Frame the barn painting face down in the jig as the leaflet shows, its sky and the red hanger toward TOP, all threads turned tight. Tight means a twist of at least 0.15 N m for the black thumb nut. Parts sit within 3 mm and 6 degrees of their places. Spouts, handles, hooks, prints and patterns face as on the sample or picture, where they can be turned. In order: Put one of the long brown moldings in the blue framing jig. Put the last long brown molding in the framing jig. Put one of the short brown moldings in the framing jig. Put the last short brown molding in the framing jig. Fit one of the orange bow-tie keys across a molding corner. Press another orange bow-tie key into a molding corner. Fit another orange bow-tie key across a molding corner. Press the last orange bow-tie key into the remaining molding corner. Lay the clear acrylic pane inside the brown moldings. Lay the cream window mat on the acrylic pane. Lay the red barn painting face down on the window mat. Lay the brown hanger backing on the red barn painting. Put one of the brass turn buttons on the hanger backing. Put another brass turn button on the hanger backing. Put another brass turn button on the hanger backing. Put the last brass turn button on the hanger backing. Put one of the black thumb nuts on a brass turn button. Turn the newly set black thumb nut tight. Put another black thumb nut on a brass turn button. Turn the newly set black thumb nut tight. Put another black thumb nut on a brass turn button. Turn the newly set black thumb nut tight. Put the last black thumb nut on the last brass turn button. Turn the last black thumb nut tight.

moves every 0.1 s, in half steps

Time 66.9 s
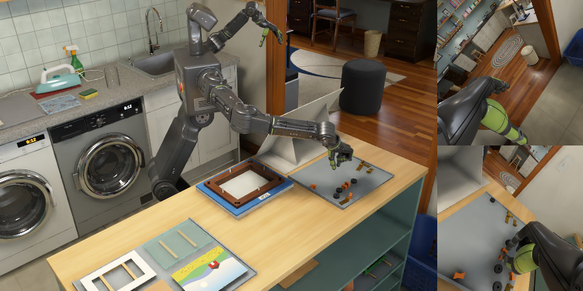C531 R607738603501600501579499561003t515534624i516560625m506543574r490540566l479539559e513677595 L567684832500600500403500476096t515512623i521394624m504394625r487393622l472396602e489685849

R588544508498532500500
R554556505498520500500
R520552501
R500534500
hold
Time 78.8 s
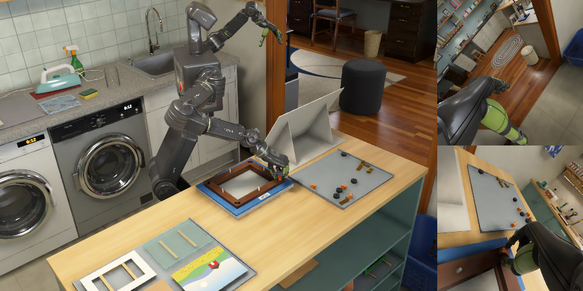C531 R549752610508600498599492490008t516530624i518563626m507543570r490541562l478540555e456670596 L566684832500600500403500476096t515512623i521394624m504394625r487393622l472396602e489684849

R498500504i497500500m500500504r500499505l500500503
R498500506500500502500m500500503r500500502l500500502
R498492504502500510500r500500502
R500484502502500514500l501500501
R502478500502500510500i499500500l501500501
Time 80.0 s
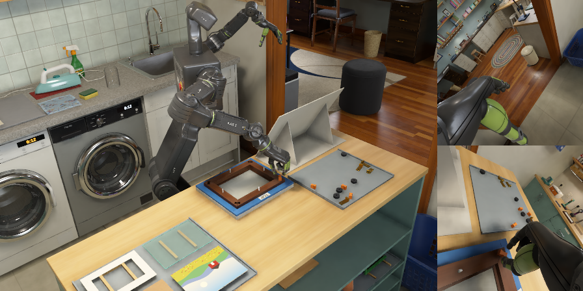C531 R549747611501600500599499490008t515530624i515563626m507543574r490540566l478539559e460663596 L566684832500600500403500476096t515512623i521394624m504394625r487393622l472396602e489684849

R500498498
hold
hold
R500500500
hold
R500498500
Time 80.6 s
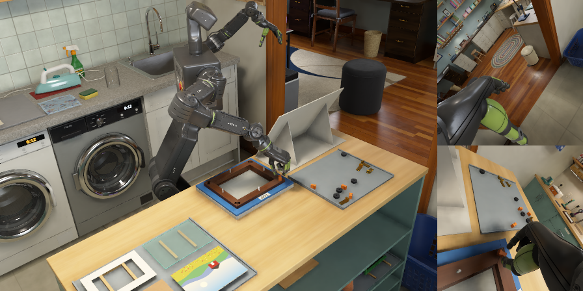C531 R549747610501600500599499490008t515530624i515563626m507543574r490540566l478539559e460663595 L566684832500600500403500476096t515512623i521394624m504394625r487393622l472396602e489684849

R490498502 Le508504498
R474498503
R470502505
R480506503
R492514502500498502500
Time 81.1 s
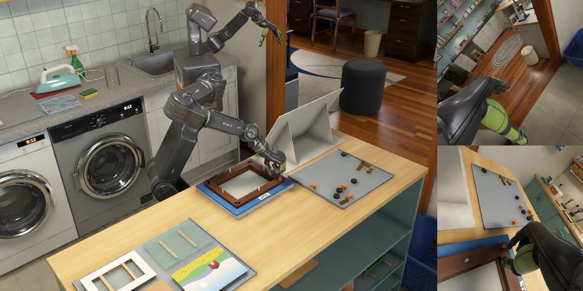C531 R545748611501600500599499490008t515530624i515563626m507543574r490540566l478539559e456663597 L566684832500600500403500476096t515512623i521394624m504394625r487393622l472396602e489685849

R498518500
R498522500i500501500
R498528500i500502500
R496532502
R494534500i500504501
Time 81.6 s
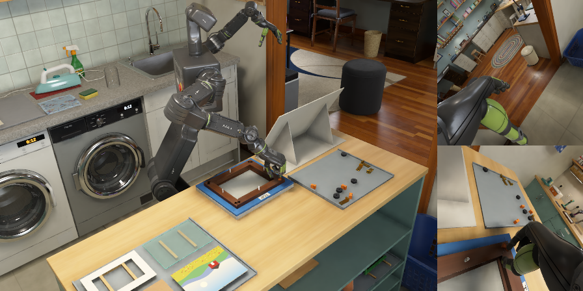C531 R545750611502600500600498491007t515530624i516561624m507543574r490540566l478539559e457665597 L566684833500600500403500476096t515512623i521394624m504394625r487393622l472396602e489685849

R494534500i500504501
R496528500
R494526500i499505502
hold
Ri499506503
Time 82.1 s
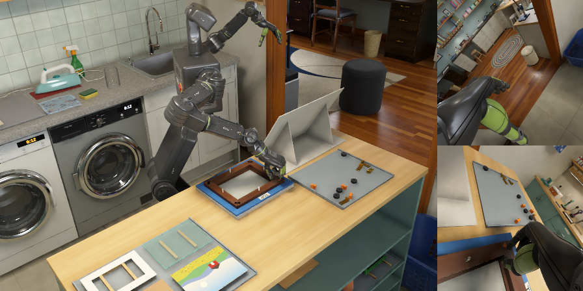C531 R545753611503600499600497491007t515530624i516561624m507543574r490540566l478539559e457667596 L566684833500600500403500476096t515512623i521394624m504394625r487393622l472396602e489685849

hold
Ri499507503
R494516500t500502500i500503501
R494494500t500508498i500496499m500500499r500500499l500500499
R504464496t501515496i502488496m500500497r500500497l501500497
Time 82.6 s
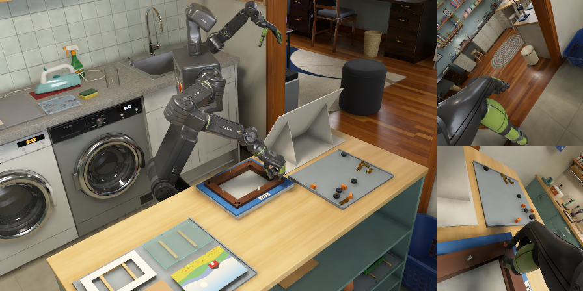C531 R545752611502600500600498490007t515531624i515563625m507543574r490540566l478539559e457665597 L566684833500600500403500476096t515512623i521394624m504394625r487393622l472396602e489685849

R520424491500496502500t502518494i503483494e508434508
R542420483500488500500m500500497r500500497l501501497
R573444472500480500500t499491503i498509503m499500503r500500503l500500503
R599472463500474500500t499495502i499505502m499500502r500500502l500500502e593482480
R609484461500472500500t499492502i499506502m500500502r500500502e583530474
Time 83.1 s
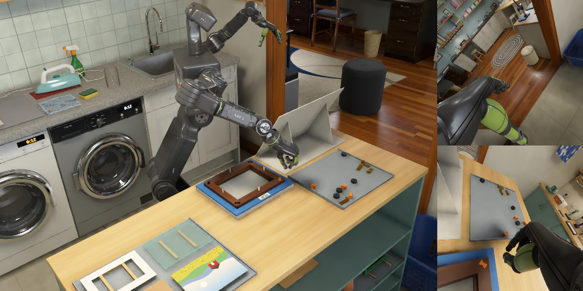C531 R559737605500600500600500504000t515538623i516558624m506543573r490540565l479539558e470651596 L566684833500600500403500476096t515512623i521394624m504394625r487393622l472396602e489685849

R609488463500470500500m500500501r500500501l500500501e575562472
R607490469500468500500t500497501
R605492475500466498500
R608496483500464498500
R610502491498460498500
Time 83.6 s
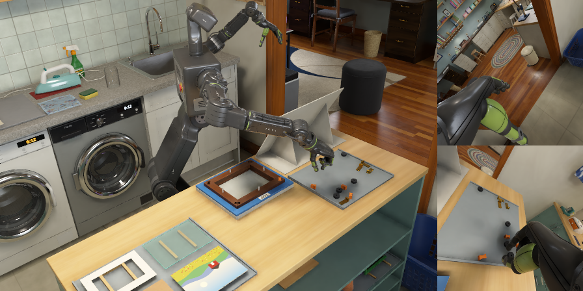C531 R589736597500600501594500533003t515533624i516559625m506543574r490540566l479539559e495669591 L566684832500600500403500476096t515512623i521394624m504394625r487393622l472396602e489685849

R610510501498458500500
R598526509498460498500
R576550514498466498500
R544560511498478498500
R516552506
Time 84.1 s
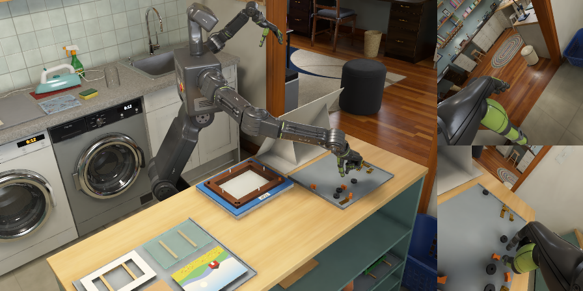C531 R612746600500600501579500562003t515534625i516559625m506543574r490540566l479539559e524683600 L567684832500600500403500476096t515512623i521394624m504394625r487393622l472396602e489685849

R500532498
R496512498
hold
hold
hold
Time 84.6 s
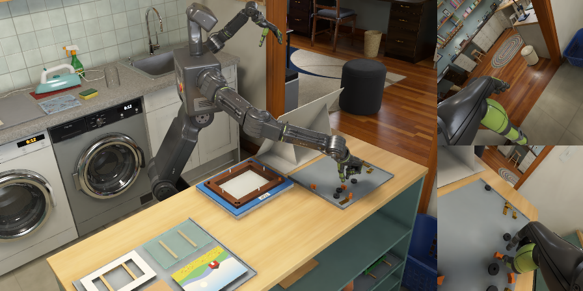C531 R613751599500600500578500562003t515534625i516559625m506543574r490540566l479539559e525685601 L566684832500600500403500476096t515512623i521394624m504394625r487393622l472396602e489685849

hold
hold
R496496502
hold
hold
hold
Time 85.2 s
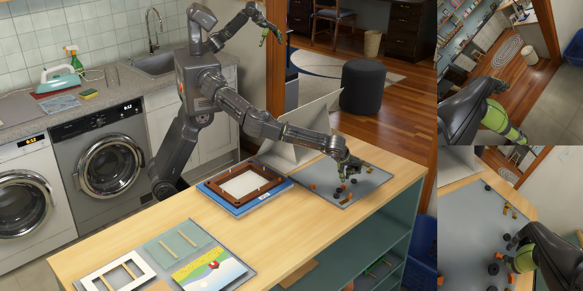C531 R613751599500600500579500562003t515534625i516559625m506543574r490540566l479539559e525685601 L566684832500600500403500476096t515512623i521394624m504394625r487393622l472396602e489685849

R496506502500492500500
R496516504500486500500
R496522504500486500500
R496522504500488500500
R496520502
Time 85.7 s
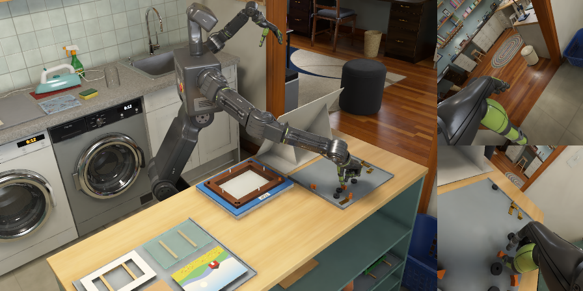C531 R612755600500600500573500568003t515534625i516559625m506543574r490540566l479539559e528688603 L566684832500600500403500476096t515512623i521394624m504394625r487393622l472396602e489685849

R498516502
R498512500
R498510502
hold
hold
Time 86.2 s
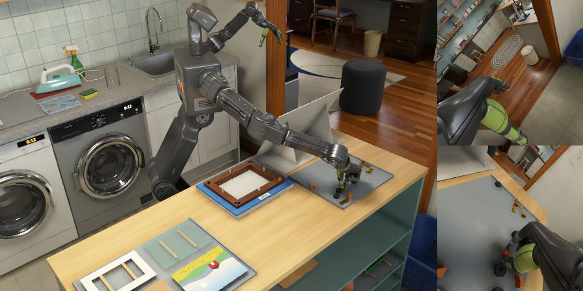C531 R612759600500600500572500570003t515534625i516559625m506543574r490540566l479539559e530690604 L566684832500600500403500476096t515512623i521394624m504394625r487393622l472396602e489685849

hold
Rt500506500i500497501
hold
Rt500506500i500496500
Rt500502499
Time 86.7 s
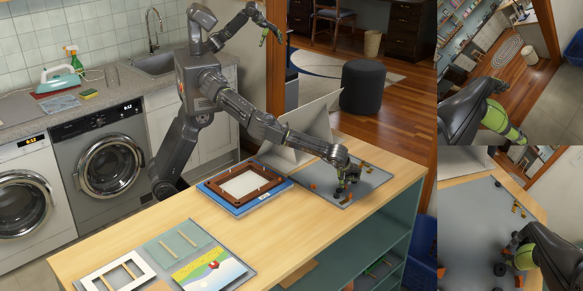C531 R612759600500600500572500570000t515538625i516558626m506543574r490540566l479539559e530690604 L566684832500600500403500476096t515512623i521394624m504394625r487393622l472396602e489685849

Rt500506498i501493498m500500499r500501499l500500499
Rt501510496i502489496m500500497r500500497l500500497
Rt501512496i502487495l501500497
Rm500500497r500500497
R498486502t502513496m500500497r500500497l501501498
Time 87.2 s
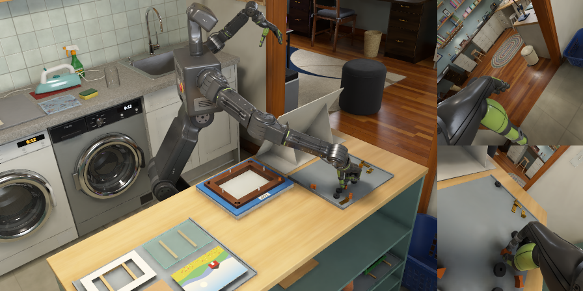C531 R612759600500600500572500570000t515538624i516556625m506543571r490540563l479539557e530690604 L566684832500600500403500476096t515512623i521394624m504394625r487393622l472396602e489685849

R498466502m500500497r500500497l501501498
R496442502m500500497r500500497l500500498
R496420502m500500497r500500497l500500498
R496418500
R496436500m500500497r500501498l500501498
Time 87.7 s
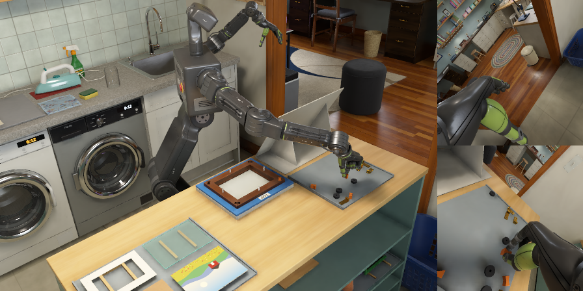C531 R612744600500600500572500570000t515539624i516556625m506544567r491540559l479540553e526684601 L566684832500600500403500476096t515512623i521394624m504394625r487393622l472396602e489685849

R498462502
R500482502
R498494502m500501498r499501499l500501499
hold
hold
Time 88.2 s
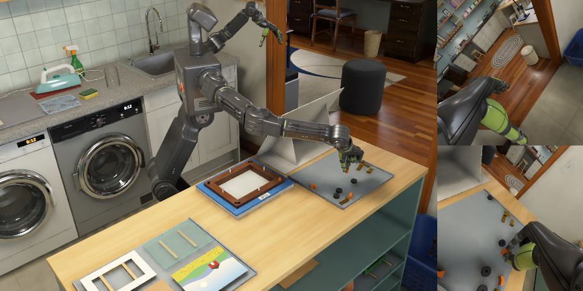C531 R612739600500600500572500570000t515539624i516556625m506545563r490541557l478541551e526683601 L567684832500600500403500476096t515512623i521394624m504394625r487393622l472396602e489685849

Rr500501499 B500503497
B500512487
B500524473
B500537459
B500547448
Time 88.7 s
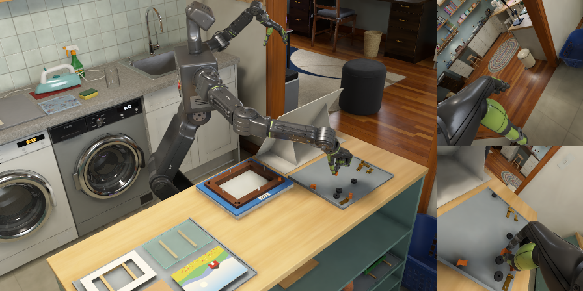C531 R601740597500600500577500564000t515539624i516556625m506545563r490542556l478542551e514683605 L572684832500600500401500483096t515512623i521394624m504394625r487393622l472396602e496685856

B500555440
B501560435
B501562433
B502559434
B501555438
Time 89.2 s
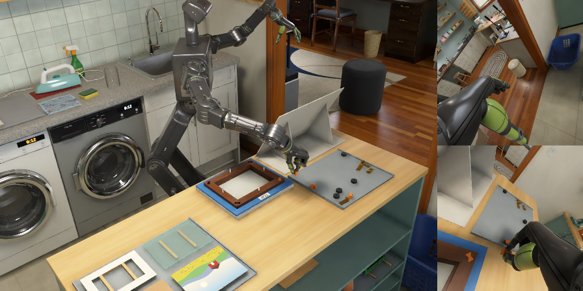C531 R559739601500600500591500542000t515539624i516556625m506545563r490542556l478542551e481683627 L592684836500600500400500509096t515512623i521394624m504394625r487393622l472396602e522685875

B501548447
B500539457
B500527469
B500514483
hold
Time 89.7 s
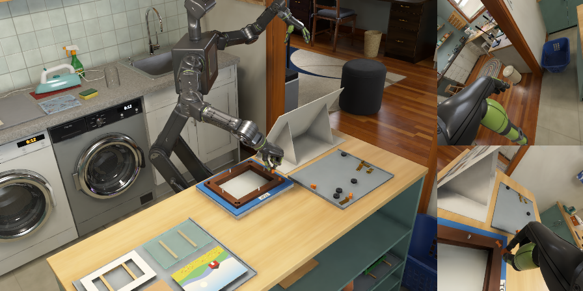C531 R541739606500600499595500531000t515539624i516556625m506545563r490542556l478542551e464683644 L602684835500600500402500521096t515512623i521394624m504394625r487393622l472396602e540685883

hold
hold
hold
hold
hold
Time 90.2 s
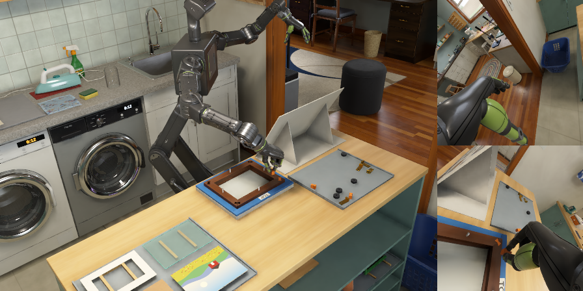C531 R541739605500600500595500531000t515539624i516556625m506545563r490542556l478542551e463683644 L602684834500600500402500521096t515512623i521394624m504394625r487393622l472396602e540685883

hold
hold
hold
R474494503498504496500 L498498502
R446488505498508492500
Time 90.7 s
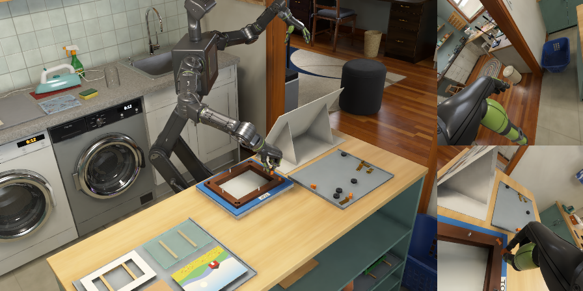C531 R540739605501600499595499530000t515539624i516556625m506545563r490542556l478542551e461682644 L602684834500600500402500521096t515512623i521394624m504394625r487393622l472396602e540685883

R414482508496514486500i502487495r500501499
R392480513494518482500
R378482515493520480500
R376488515493520480500e381444543
R378496513494520482500e381478555
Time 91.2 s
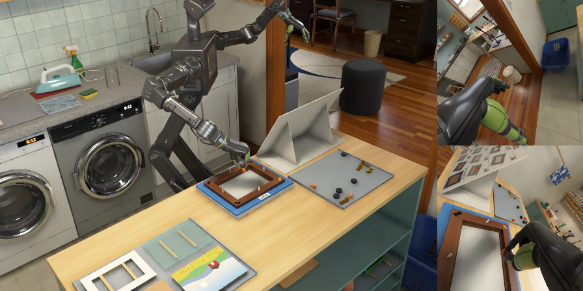C531 R509735608517598491598484513000t515539624i516556625m506545563r490543556l478542551e428666650 L602684834500600500402500521096t515512623i521394624m504394625r487393622l472396602e540685883

R378502513492520482500e376520567
R376508515492520482500e378548579
R378516517492520482500e390572589 Le500502500
R388532515492518484500e414576586
R406544514492514486500t503513495
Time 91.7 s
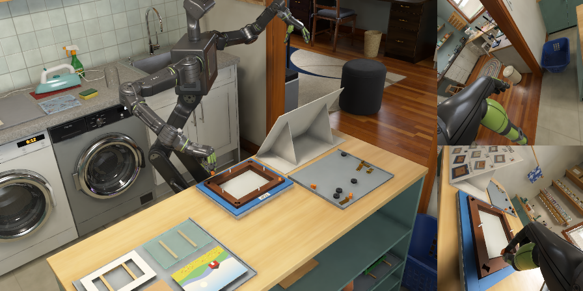C531 R479740610530593479595469498000t515539624i516556625m506545563r490543556l478542551e398679672 L602684834500600500402500521096t515512623i521394624m504394625r487393622l472396602e540685883

R444548509496508492500
R478542503498504498500
R496524500
hold
hold
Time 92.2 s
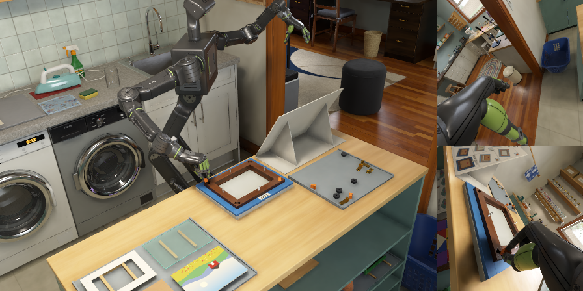C531 R474748611532592476594466496000t516539624i516556625m506545563r490543556l478542551e394688678 L602684834500600500402500521096t515512623i521394624m504394625r487393622l472396602e540685883

hold
R500498502
R502502502496498494500
R504504504494496488500
R502506504496498490500
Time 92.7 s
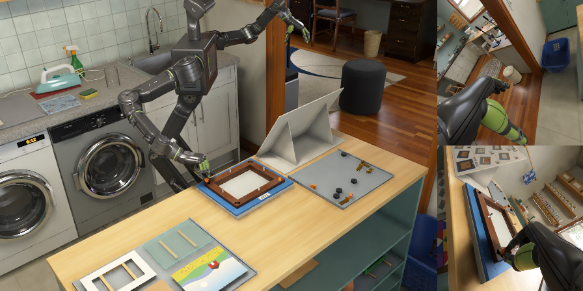C531 R474748611536590474593462498000t516539624i516556625m506545563r490543556l478542551e394691679 L602684834500600500402500521096t515512623i521394624m504394625r487393622l472396602e540685883

R500504502
R500502500
R500502500
hold
R500500502
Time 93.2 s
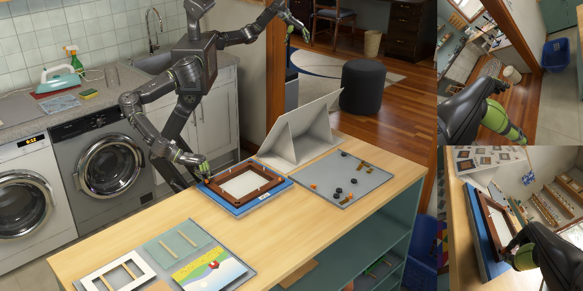C531 R474750611537589474592461498000t516539624i516556625m506545563r490543556l478542551e394694680 L602684834500600500402500521096t515512623i521394624m504394625r487393622l472396602e540685883

R500500502
R500502502
hold
R500502500
hold
